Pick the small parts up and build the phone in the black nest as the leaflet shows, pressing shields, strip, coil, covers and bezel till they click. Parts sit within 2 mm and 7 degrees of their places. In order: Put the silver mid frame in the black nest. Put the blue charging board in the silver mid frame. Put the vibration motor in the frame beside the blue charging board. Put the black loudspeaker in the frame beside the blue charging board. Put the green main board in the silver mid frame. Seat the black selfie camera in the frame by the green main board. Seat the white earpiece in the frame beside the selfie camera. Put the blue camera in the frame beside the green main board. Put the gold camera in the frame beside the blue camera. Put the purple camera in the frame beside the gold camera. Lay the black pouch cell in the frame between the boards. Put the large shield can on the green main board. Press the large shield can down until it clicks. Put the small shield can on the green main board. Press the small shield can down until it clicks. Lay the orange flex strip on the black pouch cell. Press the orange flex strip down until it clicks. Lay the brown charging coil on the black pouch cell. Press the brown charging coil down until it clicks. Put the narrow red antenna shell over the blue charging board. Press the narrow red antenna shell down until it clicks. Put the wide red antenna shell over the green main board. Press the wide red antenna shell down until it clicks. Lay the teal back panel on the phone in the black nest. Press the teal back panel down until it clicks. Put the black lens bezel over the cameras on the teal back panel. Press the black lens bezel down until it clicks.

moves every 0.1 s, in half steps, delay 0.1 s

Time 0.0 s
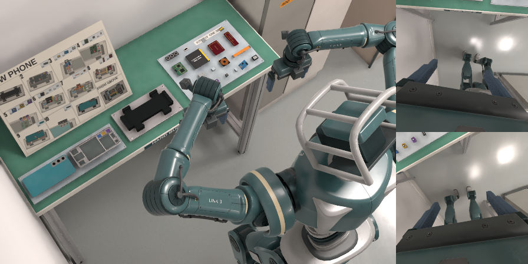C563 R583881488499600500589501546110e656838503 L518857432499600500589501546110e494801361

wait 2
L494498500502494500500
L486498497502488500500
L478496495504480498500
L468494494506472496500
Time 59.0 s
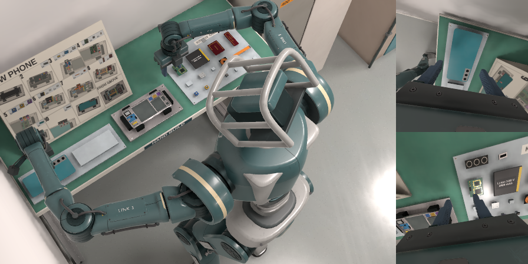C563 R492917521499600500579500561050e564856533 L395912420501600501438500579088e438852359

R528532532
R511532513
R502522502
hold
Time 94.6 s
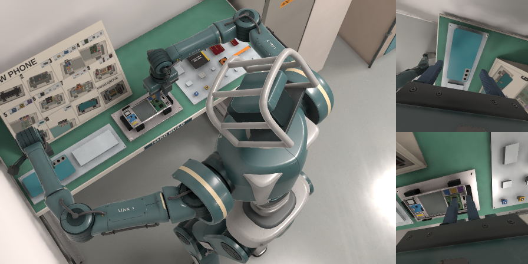C563 R483918494500600500579500561024e550858526 L395912420500600501438500579088e438852359

hold
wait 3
R508492503500500500497
R520484505500500500497
R543486511
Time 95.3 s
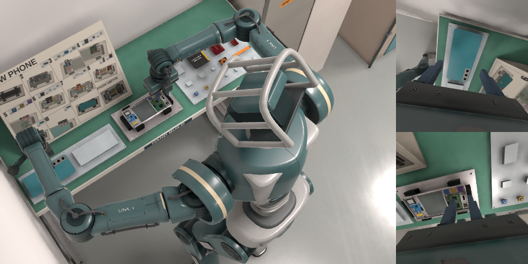C563 R484918494500600500579500561024e551858526 L395912420501600501438500579088e438852359

R567492517
R587498522
R595504522
R589514520
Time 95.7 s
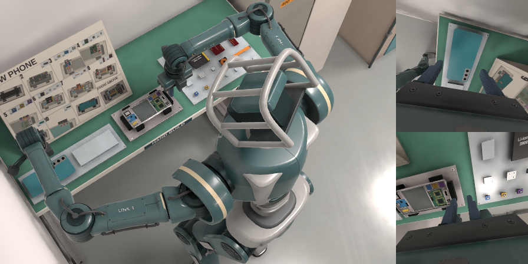C563 R497915497499600500579500561024e563857533 L395912420501600501438500579088e438852359

R571524517
R543530511
R520532505
R504522500e504502500
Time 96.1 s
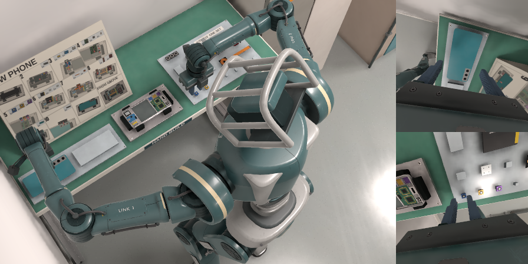C563 R513920501499600500579500561024e578858537 L395912420501600501438500579088e438852359

R500510500
hold
hold
hold
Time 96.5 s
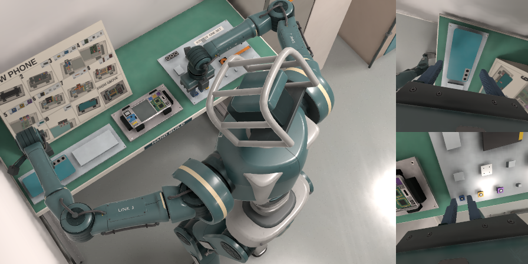C563 R513923501500600500579500561024e578859537 L395912420500600501438500579088e438851359

hold
hold
R500504500500500500497
R502508500
R502510500
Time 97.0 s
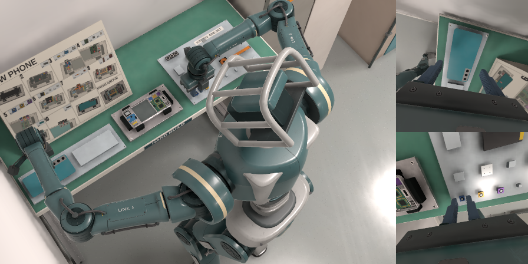C563 R513924501500600500579500561021e578859537 L395912420500600501438500579088e438851359

R500510500
R500508500
hold
hold
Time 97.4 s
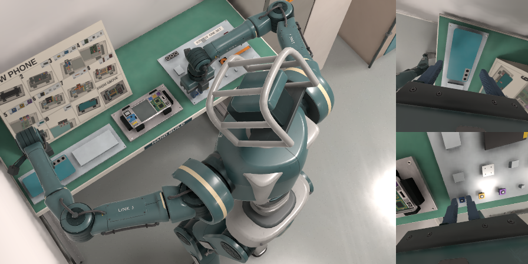C563 R513925501500600500579500561021e578860536 L395912420500600501438500579088e438851359

R500500500500500500489
hold
hold
R500500500500500500497
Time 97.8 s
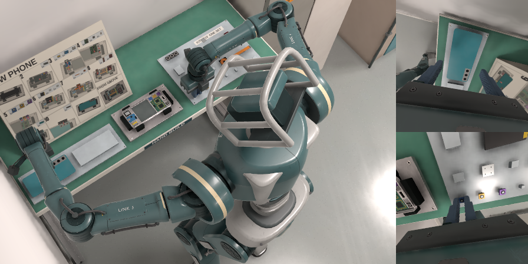C563 R513925501500600500579500561012e578860537 L395912420500600501438500579088e438851359

hold
R500500500500500500497
R500500500500500500497
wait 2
R500486500
R496472498
R474460494
R447458490
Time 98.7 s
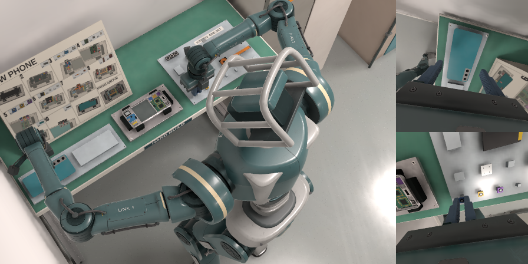C563 R512921501500600500579500561012e578859537 L395912420500600501438500579088e438851359

R423472485
R405486480
R397496479
R397500479
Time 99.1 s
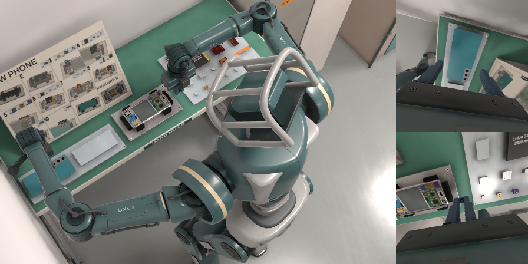C563 R494916497500600500579500561012e563857533 L395912420500600500438500579088e438851359

R409504482
R425508485
R449518488
R472522494
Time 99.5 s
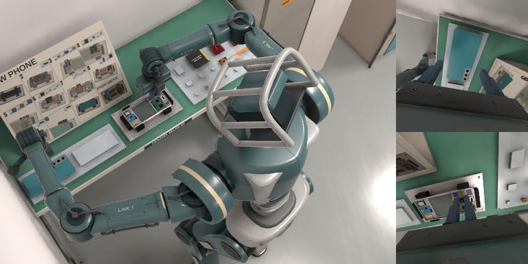C563 R476917493500600500579500561012e546857523 L395912420500600500438500579088e438851359

R488518499
R496508500
hold
hold
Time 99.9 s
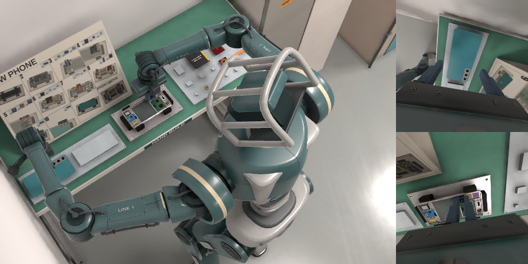C563 R473920492500600500579500561012e543859520 L395912420500600501438500579088e438851359

hold
R500500502
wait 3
R500502500
R500504500500498500500
R500504500
